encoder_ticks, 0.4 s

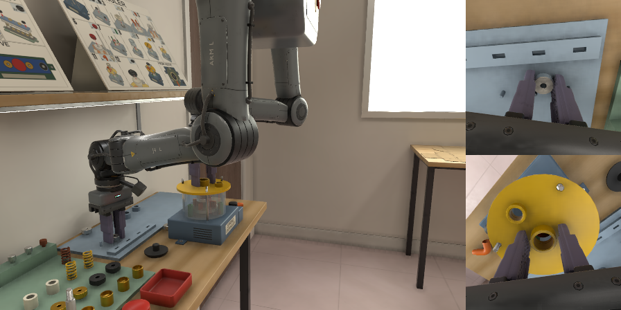R joints -8 17 -61 120 7 -102 88, 184 -3 145, 0 1 -100, 54 84 0, 39. L joints -7 2 -18 91 -2 -84 4, 370 139 24, 0 0 -100, 26 96 0, 24. Torso joints 579. Base. Camera -174 819 383, 31 -93 -19, -95 -31 -1
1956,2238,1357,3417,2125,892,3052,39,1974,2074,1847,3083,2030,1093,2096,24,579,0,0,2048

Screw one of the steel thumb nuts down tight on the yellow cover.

1959,2238,1364,3457,2124,850,3042,39,1964,2076,1850,3132,2032,1055,2098,0,579,0,0,2048
